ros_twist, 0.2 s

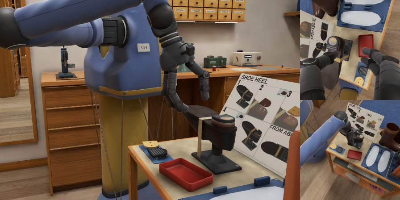R 733 -276 232, 29 25 -92, -11 -95 -29, 67, tips 0 -46 177, 15 44 178, -15 44 178. Camera 1324 -863 416, -79 57 -22, 59 81 0

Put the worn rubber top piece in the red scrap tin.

twist: {linear: {x: 0.046, y: 0.161, z: -0.054}, angular: {x: -0.13, y: 0.49, z: -0.01}}
gripper: {position: 0.068}
thumb: {thumb_x: 0.000, thumb_y: 0.000, thumb_z: 0.000}
index: {index_x: 0.000, index_y: 0.000, index_z: 0.000}
middle: {middle_x: 0.000, middle_y: 0.000, middle_z: 0.000}
